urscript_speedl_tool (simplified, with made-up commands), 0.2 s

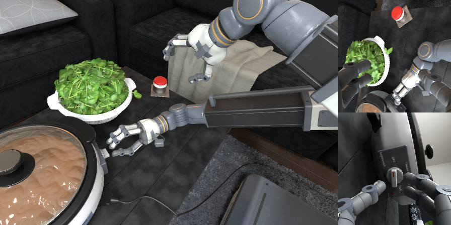R -105 515 346, -82 9 -57, -17 -98 9, 26, tips 0 -23 145, 12 21 147, -12 21 147. L 66 282 460, -38 82 44, 75 54 -37, 72, tips 0 45 145, 12 -44 146, -12 -43 146. Camera 585, 8 70 71, 99 -12 0

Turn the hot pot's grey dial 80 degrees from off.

right: speedl(in_tool([0.005, -0.005, 0.056, 0.00, 0.02, -0.02]), a=5)
right: rq_move(201)
right: set_thumb([0.000, 0.000, 0.000])
right: set_index([0.000, 0.000, 0.000])
right: set_middle([0.000, 0.000, 0.000])
left: speedl(in_tool([0.000, 0.000, 0.000, 0.00, 0.00, 0.00]), a=5)
left: rq_move(110)
left: set_thumb([0.000, 0.000, 0.000])
left: set_index([0.000, 0.000, 0.000])
left: set_middle([0.000, 0.000, 0.000])
